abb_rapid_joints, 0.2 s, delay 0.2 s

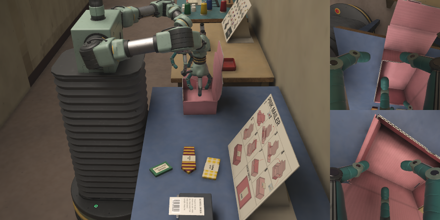R joints 104 9 -119 94 -97 74 145, 484 -9 107, 0 0 -100, -4 100 0, 68, tips 0 -42 144, 36 21 144, -36 21 144. L joints 87 50 -91 125 -123 100 86, 402 197 124, -1 -9 -100, 74 67 -6, 62, tips 0 39 141, 34 -19 141, -33 -20 141. Torso joints 345. Base. Camera 433 -1546 980, -7 84 -54, 100 6 -4
T_ROB_R: MoveAbsJ [104.3,9.4,-119.2,94.2,-97.2,73.7,145.2], vmax, fine, tool0;
T_ROB_R: g_MoveTo 67.8;
T_ROB_R: Set_thumb [0.0,-42.0,144.5];
T_ROB_R: Set_index [36.2,20.9,144.3];
T_ROB_R: Set_middle [-36.2,21.0,144.1];
T_ROB_L: MoveAbsJ [86.6,49.9,-91.2,124.8,-123.5,100.4,86.0], vmax, fine, tool0;
T_ROB_L: g_MoveTo 62.1;
T_ROB_L: Set_thumb [0.0,39.4,141.2];
T_ROB_L: Set_index [33.9,-19.4,140.8];
T_ROB_L: Set_middle [-33.4,-19.7,141.3];
Set_torso [345.4];
Set_base [0.0,0.0,0.0];

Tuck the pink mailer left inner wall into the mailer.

T_ROB_R: MoveAbsJ [94.8,2.3,-121.2,86.5,-101.6,69.1,150.3], vmax, fine, tool0;
T_ROB_R: g_MoveTo 67.6;
T_ROB_R: Set_thumb [0.0,-42.1,144.4];
T_ROB_R: Set_index [36.4,21.1,144.4];
T_ROB_R: Set_middle [-36.8,21.5,144.2];
T_ROB_L: MoveAbsJ [83.8,58.3,-87.4,118.5,-119.8,99.1,91.8], vmax, fine, tool0;
T_ROB_L: g_MoveTo 62.2;
T_ROB_L: Set_thumb [0.0,38.9,140.5];
T_ROB_L: Set_index [33.9,-19.1,141.0];
T_ROB_L: Set_middle [-33.4,-19.9,141.2];
Set_base [0.1,0.0,0.0];
